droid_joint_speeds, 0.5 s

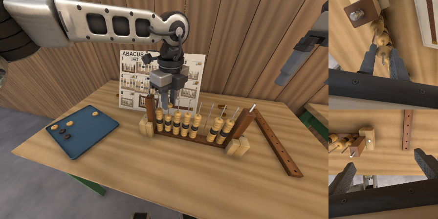R joints 141 64 -111 101 -63 110 -142, 369 -330 286, 0 0 -100, 0 -100 0, 110. L joints 115 11 -102 87 -66 85 -65, 424 -8 168, 0 1 -100, 67 -74 0, 26. Torso joints 320. Base. Head 1 41. Camera 124 2 402, 76 1 -66, 2 -100 0

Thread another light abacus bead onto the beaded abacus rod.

[0.00, 0.00, 0.00, 0.00, 0.00, 0.00, 0.00, 0.00, 0.00, 0.00, 0.01, 0.00, 0.00, 0.01, -0.02, 0.67, 0.000, 0.000, 0.000, 0.000, 0.00, 0.00]
